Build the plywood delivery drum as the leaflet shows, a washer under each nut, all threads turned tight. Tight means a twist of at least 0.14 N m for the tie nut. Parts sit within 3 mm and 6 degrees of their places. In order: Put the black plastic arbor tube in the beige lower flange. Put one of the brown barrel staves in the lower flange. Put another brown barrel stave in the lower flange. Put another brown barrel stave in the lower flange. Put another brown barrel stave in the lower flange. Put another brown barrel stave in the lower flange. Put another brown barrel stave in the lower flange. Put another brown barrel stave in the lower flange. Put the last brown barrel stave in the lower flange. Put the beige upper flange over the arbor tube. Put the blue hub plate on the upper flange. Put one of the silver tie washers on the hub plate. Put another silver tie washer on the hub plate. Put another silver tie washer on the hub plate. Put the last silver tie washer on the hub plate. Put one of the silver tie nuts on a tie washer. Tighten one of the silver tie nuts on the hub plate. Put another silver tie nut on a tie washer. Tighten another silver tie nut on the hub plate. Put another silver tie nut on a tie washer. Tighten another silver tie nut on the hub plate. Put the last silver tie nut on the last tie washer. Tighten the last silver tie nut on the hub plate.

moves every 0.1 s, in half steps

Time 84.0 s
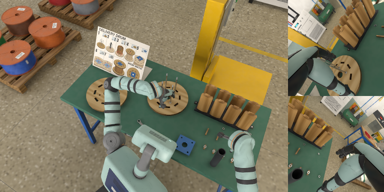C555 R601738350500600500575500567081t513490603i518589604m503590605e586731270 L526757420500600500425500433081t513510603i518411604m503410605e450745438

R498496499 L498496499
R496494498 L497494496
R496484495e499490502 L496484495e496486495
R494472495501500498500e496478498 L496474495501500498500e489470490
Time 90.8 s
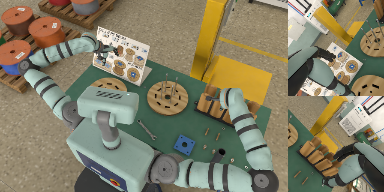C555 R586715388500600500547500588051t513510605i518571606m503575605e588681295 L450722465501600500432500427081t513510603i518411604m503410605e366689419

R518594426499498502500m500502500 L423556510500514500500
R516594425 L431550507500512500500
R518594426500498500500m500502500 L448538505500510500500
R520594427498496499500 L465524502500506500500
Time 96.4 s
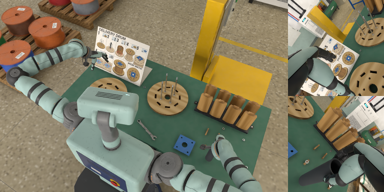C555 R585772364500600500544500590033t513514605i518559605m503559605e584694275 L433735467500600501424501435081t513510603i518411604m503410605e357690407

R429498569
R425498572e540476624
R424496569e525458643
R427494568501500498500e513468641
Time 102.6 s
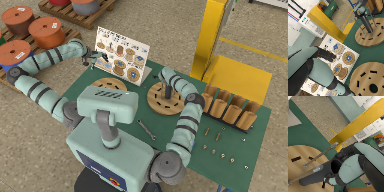C555 R534777469501600500544500590033t513514605i518559605m503559605e552708383 L433735468500600500424501435081t513510603i518411604m503410605e357689407

hold
R500498496t501524494i500485496
R500500496t500511499i500493499m500495499
R502502496t500499500i499500500m500501500
Rt500499500i499501500
Rt500499500i500502500m500502500
Rt500499500i500502500m500502500
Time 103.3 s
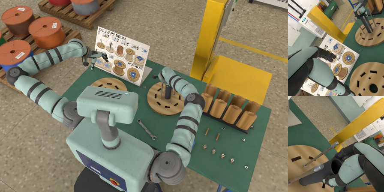C555 R534778469501600500544500590037t513511605i517561606m503561605e552708383 L432735468500600500424501435081t513510603i518411604m503410605e357689407

Rt500497500i500504500m500504500
Rt500493500i500510500m500510500
R500496496i500510500m500510500
Rt500497500
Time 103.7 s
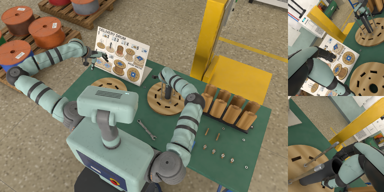C555 R534778469501600500544500590048t513507605i518568606m503567605e552708383 L433735468500600500424501435081t513510603i518411604m503410605e357689407

hold
hold
hold
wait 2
R500476496
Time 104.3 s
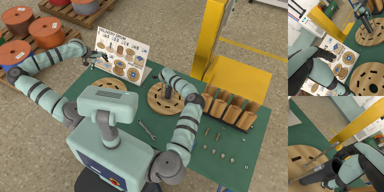C555 R534778469501600500544500590055t513505605i518573606m503572605e552708383 L433735468500600500424501435081t513510603i518411604m503410605e357689407

R500450496i500501500m500499500
R505436491499506502500t500506500i500495500m500495500
R511432483499514502500t500510500i500490500
R521436468500532500500m500495500
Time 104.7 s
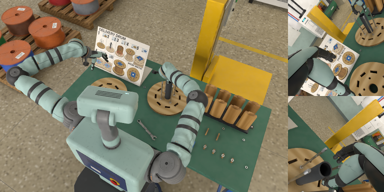C555 R535768468500600500547500588050t513508605i518571606m503570605e554699382 L433735468500600500424501435081t513510603i518411604m503410605e357689407

R531440453500556500500t500503500i500496500m500495500
R541438438500574500500i500498500m500499500
R548434428500584500500t500506499i500494499m500497500
R553438424497590501500t500502500i500499500
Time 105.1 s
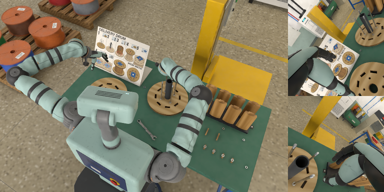C555 R544753456500600501586500552037t513514605i518562606m503565605e554686377 L432735468500600500424501435081t513510603i518411604m503410605e357689407

R554446420497592501500i500501500
R555460416496592498500
R558474413496592498500
R561492412498592499500
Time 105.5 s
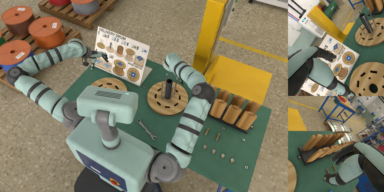C555 R555744438500600501599500485035t513516605i518563606m503563605e554677373 L432735468500600500424501435081t513510603i518411604m503410605e357689407

R563508409497592501500e535508484
R564518405497592501500
R565524403498592499500
R565524403496592498500
